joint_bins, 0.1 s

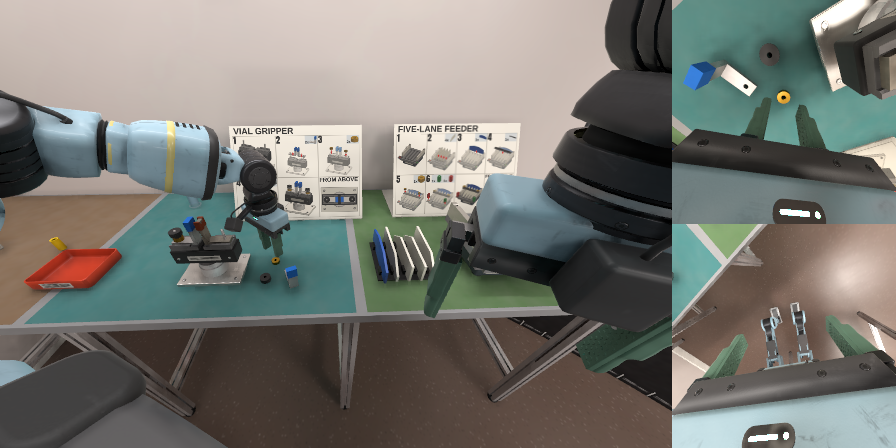R joints 132 21 -63 114 -66 113 -79, 359 -67 1085, 0 0 -100, 0 -100 0, 110. L joints -27 133 42 96 111 -66 19, 540 338 874, 0 0 -100, 28 96 0, 36. Torso joints 355. Base. Camera 212 32 1269, 74 30 -61, 37 -93 0

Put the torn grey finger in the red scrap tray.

128 128 128 128 128 128 128 255 134 125 130 129 130 120 114 83 128 128 128 128
